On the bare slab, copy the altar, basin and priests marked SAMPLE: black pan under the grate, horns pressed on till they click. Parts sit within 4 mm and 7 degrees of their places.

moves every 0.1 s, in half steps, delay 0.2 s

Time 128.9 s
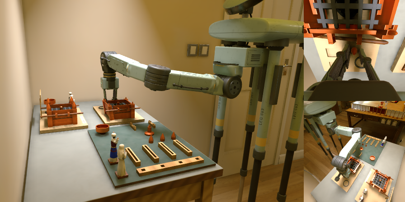C515 R447583549501600500409501458027e506533482

R500492500
R500476500
R503452497
R505424493
R515418469
R535438435500502500500e543444446
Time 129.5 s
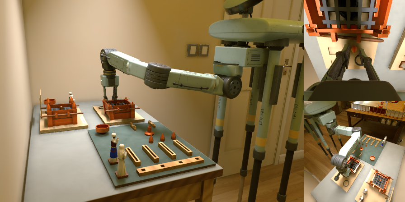C515 R447578549501600500409501458027e506531482

R547462410
R550484407499502501500
R542502425
R527512450
R514514474
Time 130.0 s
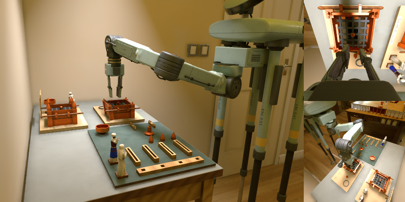C515 R456563532500600500409500459027e517520468

hold
R501504499
hold
hold
hold
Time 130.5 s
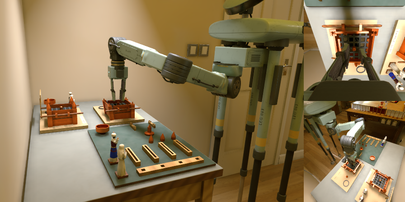C515 R460565525500600500409500460027e522522462

R500514500
R500526500
R500528500
R500520500
R500510500
R500504500
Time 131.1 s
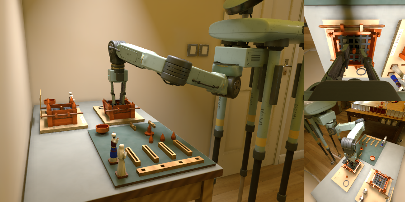C515 R460570525500600500409500460027e522524461

hold
R500500500500500500473
hold
hold
hold
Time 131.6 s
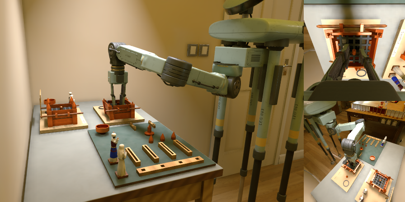C515 R460571525500600500409500460026e522524461

hold
hold
hold
hold
hold
